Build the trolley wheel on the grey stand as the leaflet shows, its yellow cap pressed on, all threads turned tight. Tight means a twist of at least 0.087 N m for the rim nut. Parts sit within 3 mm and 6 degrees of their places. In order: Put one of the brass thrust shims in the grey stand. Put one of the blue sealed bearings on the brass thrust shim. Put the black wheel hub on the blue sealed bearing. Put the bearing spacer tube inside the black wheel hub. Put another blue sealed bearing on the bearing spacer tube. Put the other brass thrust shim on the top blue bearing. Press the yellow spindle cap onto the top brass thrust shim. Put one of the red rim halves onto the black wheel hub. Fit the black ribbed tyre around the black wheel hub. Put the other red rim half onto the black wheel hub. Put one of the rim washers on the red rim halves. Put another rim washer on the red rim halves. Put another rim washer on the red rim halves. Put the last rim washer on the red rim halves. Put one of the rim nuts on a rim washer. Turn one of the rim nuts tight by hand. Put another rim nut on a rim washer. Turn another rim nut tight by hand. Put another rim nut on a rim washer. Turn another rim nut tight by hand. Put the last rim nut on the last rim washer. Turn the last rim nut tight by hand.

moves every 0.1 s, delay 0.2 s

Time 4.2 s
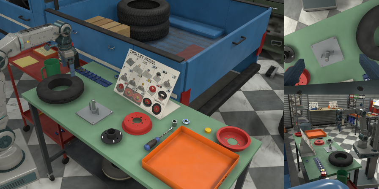C535 R407691575500600499446501584110e350639508

hold
B500500502
B502500507
B504500514
B506500523
B507500530
R499500500 B509500538
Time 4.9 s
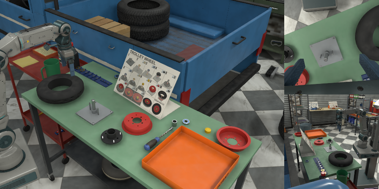C535 R406691577500600499444501583110e350639510

B511500544
B513501551
R500500501 B514501556
B515501562
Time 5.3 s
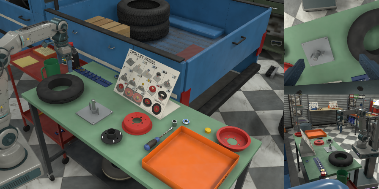C535 R398691588500600499435501576110e351639515

B516501566
B518501572
R499500500 B519501576
B520502581
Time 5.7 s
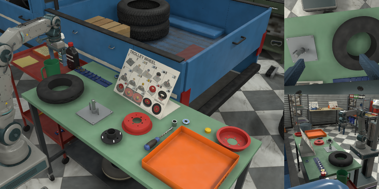C535 R382691605500600499421501562110e350639524

B521502584
B522502587
B522502587
B522502590
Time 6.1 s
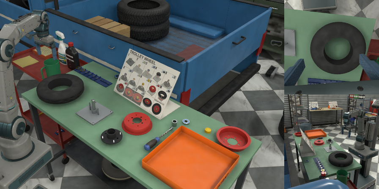C535 R362691619500600499410501544110e347639534

B523502591
B523502591
B523502590
B522502589
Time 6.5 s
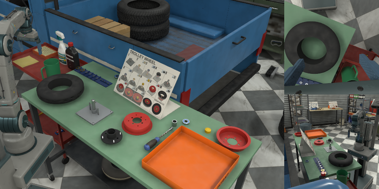C535 R334691630501600499402501520110e341639544

B522502587
B521502585
B520502582
B520502579
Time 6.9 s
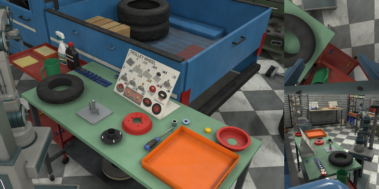C535 R301691633501600500400501492110e333639552

B519502574
B518502569
B516502564
B515502559
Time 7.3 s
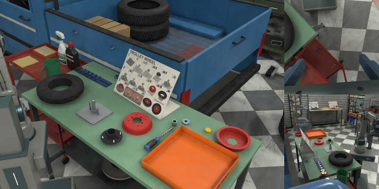C535 R276691630501600500404501471110e324639557

B513502554
B512501547
R501500500 B510501541
R501500501 B509501534
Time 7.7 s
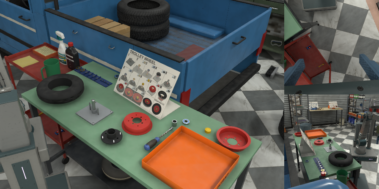C535 R260691624501600500409501458110e318639559

B507501528
B505501520
B502501513
R501499500
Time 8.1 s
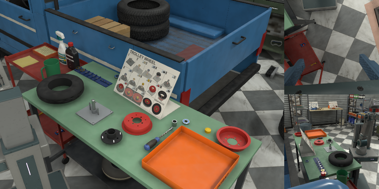C535 R250691620501600500414501449110e314639561

hold
hold
hold
R508502503500501500460 B500500500
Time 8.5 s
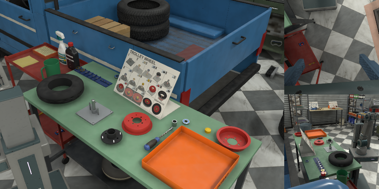C535 R249691619501600500414501448110e314639560

R517505507500502500460
R534510513500503500460
R547514518500504500474
R558517522500505500500
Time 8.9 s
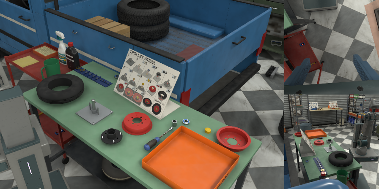C535 R255693622501600500413501450068e317638559

R563519525500505500500
R565520525500506500500
R565519525500506500500
R565519525500506499500
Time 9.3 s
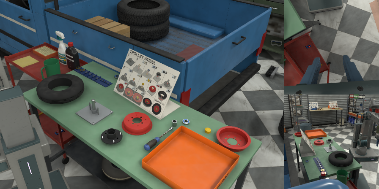C535 R277700630500600499410500456045e323637555

R564519526500506499500
R563520528500506499500
R563520529501506500500
R561520532501506500500
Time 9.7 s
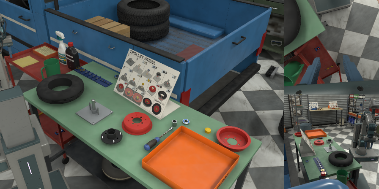C535 R303707641500600499407500464045e325637558

R560519535500506499500
R557520538500506499500
R556520541500506500500
R554520544501506500500
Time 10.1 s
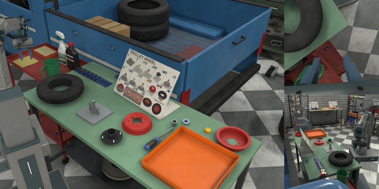C535 R327715654500600499404500471045e324640571

R552520546501505499500
R550520548501505499500
R549519549500506500500
R549520550500506500500
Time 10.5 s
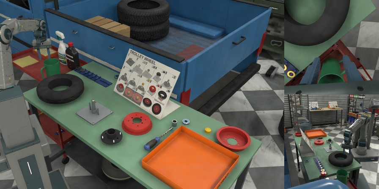C535 R349724672500600499402500479045e325648593

R548521549501506500500
R547525548501506500500
R545530547501505500500
R540538543501505500500
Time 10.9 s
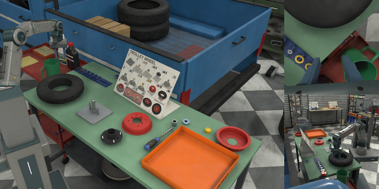C535 R369732692500600499401500487045e335665615

R533544535501504500500
R522544524501503500500
R512540515
R504529508501501500500
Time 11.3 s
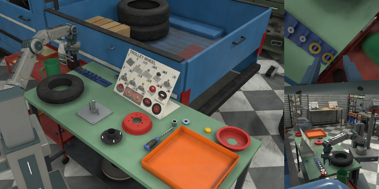C535 R385748707500600498400500493045e348688630

R501518503
R500509501
hold
hold
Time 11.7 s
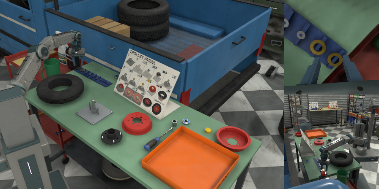C535 R387759710500600499400500495045e349692632

hold
hold
R496499505500498500500
R494500509500497500500
R494508508500497500500
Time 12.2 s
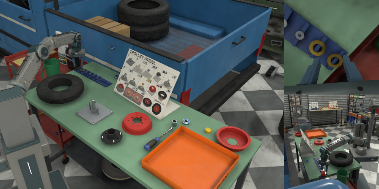C535 R387759711500600499400500494045e349693632

R497514504
R499515501
R500511501
hold
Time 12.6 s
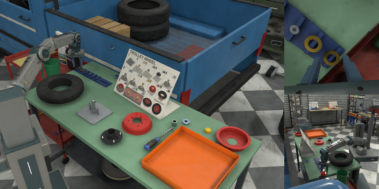C535 R385762713500600499400500491045e349697633

hold
hold
R500500500500500500486
hold
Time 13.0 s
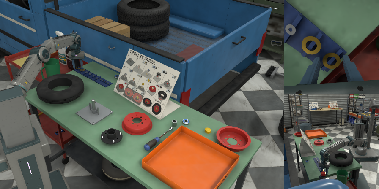C535 R385764713500600499400500491045e349697634

hold
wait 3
R500492499
R500482498
R503467490500498500500
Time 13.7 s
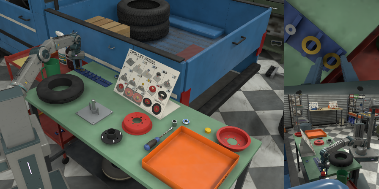C535 R385763713500600499400500491035e349697634

R507457480500496500500
R513456463500494500500
R518463450500492500500e491444467
R521475440500490500500
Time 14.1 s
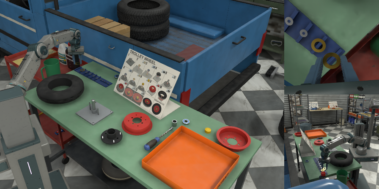C535 R388749706500600499401500486035e349684627

R522484436499489500500
R523491434499489500500
R524494434500489499500
R524496434500489499500
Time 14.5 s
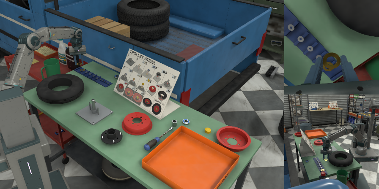C535 R397741681500600500404499472035e347663611

R523496434499489500500
R523496435499489500500
R524495435500489500500
R524495434500489500500
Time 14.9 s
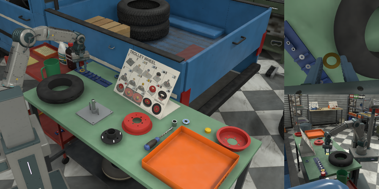C535 R407740654500600500410500457035e348652594

R524495434499490500500
R523496434499490500500
R523495434499489500500
R524496434500489500500
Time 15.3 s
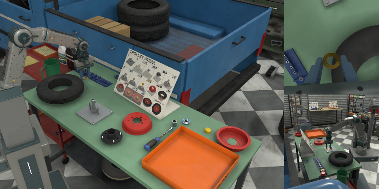C535 R418738624500600500418500442035e350645580

R524497435500489500500
R523499436500489500500
R521501440499490500500
R518505449499492500500
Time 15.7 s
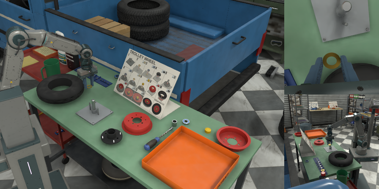C535 R427737597499600500428499430035e352642570

R515508460499493500500
R509510475
R504510488500498500500
R501507497
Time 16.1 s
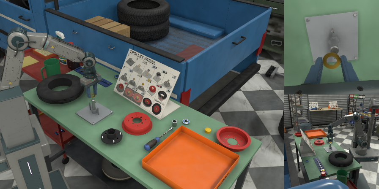C535 R432739583499600499434499425035e355643567

hold
hold
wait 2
R500500499500500499500
R500502498
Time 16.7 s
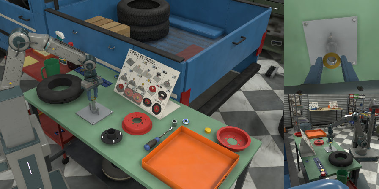C535 R433741583499600500434499424035e356643567

R500504498
R500507499
R500510500
R500513500
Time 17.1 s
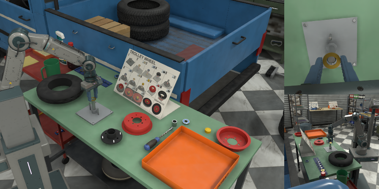C535 R433743582500600500434499424035e356643567

R500521500
R500529500
R499531500
R499528500
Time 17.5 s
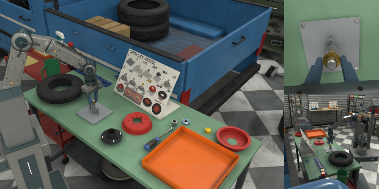C535 R433751582500600500435499424035e360645570

R500520500
R500513500
R500506500
hold
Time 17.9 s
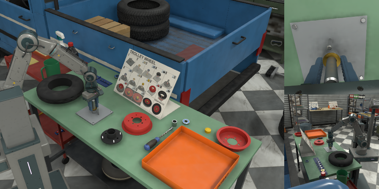C535 R433760582500600500435499424035e364647573

hold
R500500500499500500511
hold
hold
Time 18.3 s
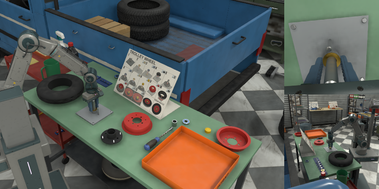C535 R433760582500600499435499424037e364647573

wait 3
R500492500
R500483500
R500473500
R500467500
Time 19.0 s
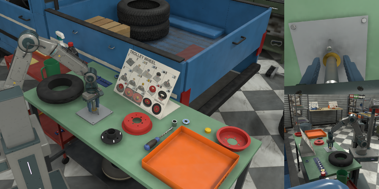C535 R433759582500600499435499424046e362646572

R500462501
R501459504500499500510
R504458516499495499500
R508461530498491498500
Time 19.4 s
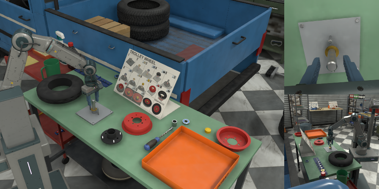C535 R433745582500600499435499424046e356643568

R513472547497486496500
R516486558496483495500
R518500566497481494500
R519508567497481494500
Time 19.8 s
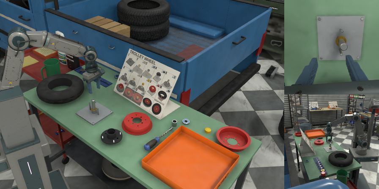C535 R437731596504600496446499416056e356644572

R519512566498481493500
R518513567498480493500
R518513567499480493500
R519513567499481493500
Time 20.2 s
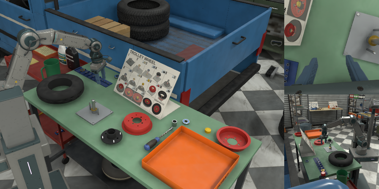C535 R444734623514599494470499404056e363652586

R519514567500481493500e515531537
R519514568500481492500
R519515567501481492500
R519518566501481493500
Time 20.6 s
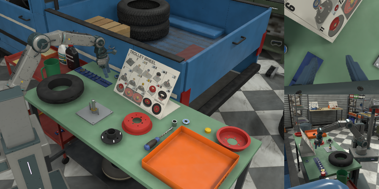C535 R451739650524597498497498400056e369665601

R518522562501482493500
R516527557502484493500
R512529544502488495500
R509529529502491497500
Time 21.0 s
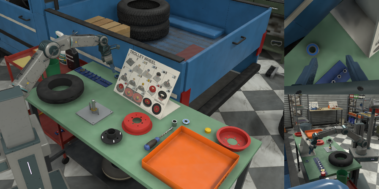C535 R458747677533594505523498403056e377683613

R506524515
R503516506501498499500
R501507502
R500503500
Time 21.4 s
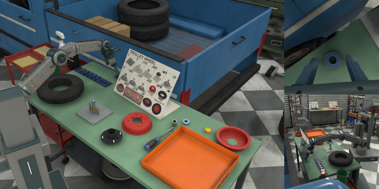C535 R461757688535593511533499406056e380694618

hold
hold
hold
R500505498
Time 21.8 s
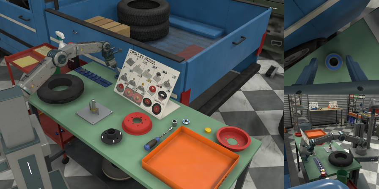C535 R461759688535593511533499406056e380694618

R500510497
R500515497500500499500
R500516498
R499514499
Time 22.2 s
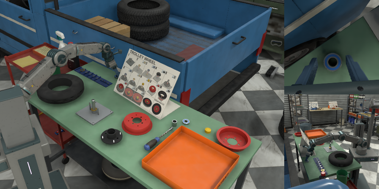C535 R461762687536593511533499406056e380693617

R500509499
R500504500
R500501500
R500500500500500500480
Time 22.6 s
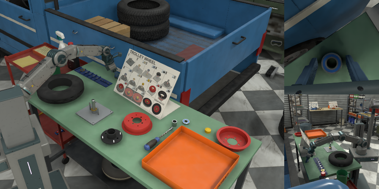C535 R461766687536593511533498406056e380694618

hold
hold
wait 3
R500492500
R499483498500501500500
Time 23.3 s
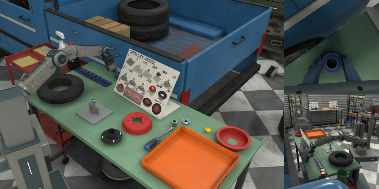C535 R461766687536593511533498406040e380694618

R498467491500503500500
R495457481500505500500
R491454465500509500500
R487461450500514501500
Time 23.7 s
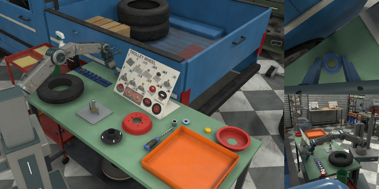C535 R460755683537592510530499405040e378687615

R484471440500517501500
R483480436500519500500
R482487433499519500500
R482491432499520501500e472467476
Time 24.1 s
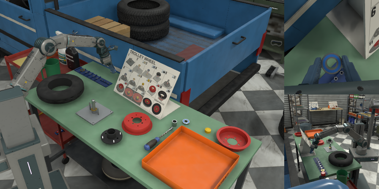C535 R454742658538592502505500400040e367666604

R482493432499520501500e473472476
R482493432499520500500e476475475
R482492431499519500500e478477472
R482492431500520501500
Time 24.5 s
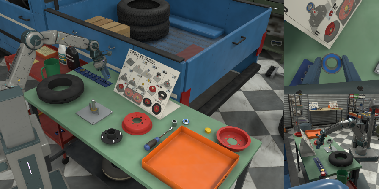C535 R447738630537592491478499402040e356653593

R482493432500520501500
R482494432499520500500
R482496434499519500500
R483499438499518500500
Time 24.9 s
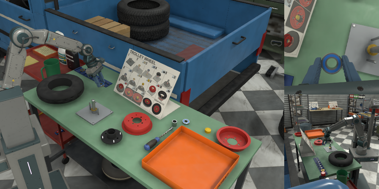C535 R441736606534593483455500411040e349645580

R486503448499515500500
R489506460499512501500
R494509475500507501500
R497509487500504500500
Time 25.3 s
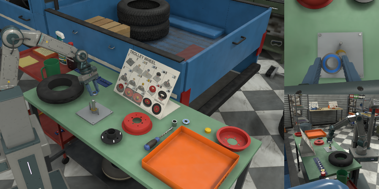C535 R435737585529593476437499422040e345641571

R499506495
hold
hold
hold
